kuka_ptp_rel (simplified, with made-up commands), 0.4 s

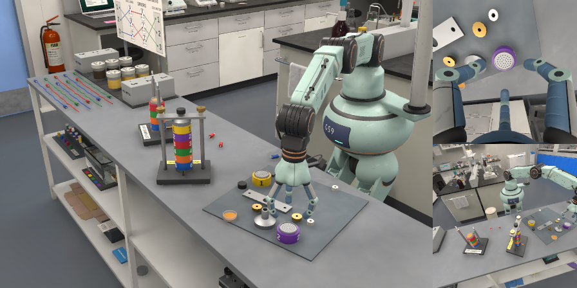R joints -35 69 35 -4 71 -24, 573 402 101, 1 0 -100, 50 86 1, 72, tips 0 -44 147, 38 22 147, -38 22 147. Torso joints 306. Base. Camera 1186 1220 783, -40 -81 -44, -89 45 -2

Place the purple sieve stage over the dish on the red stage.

PTP_REL {A1 0.10, A2 0.86, A3 -0.12, A4 0.02, A5 -0.75, A6 -0.06}
GRIP(72.3)
SET_base({forward 0.1, left -0.5, turn_left 0.00})
